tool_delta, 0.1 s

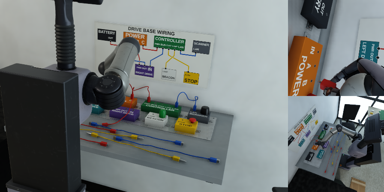R -101 619 1605, 60 77 19, -30 0 95, 2, tips 14 29 104, 13 50 105, 6 38 53, -8 36 48. Base. Camera 735, 2 38 92, 100 -5 0

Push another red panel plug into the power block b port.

R490518535490494488498t502524489i504476489m500500500r500501499 B500500500
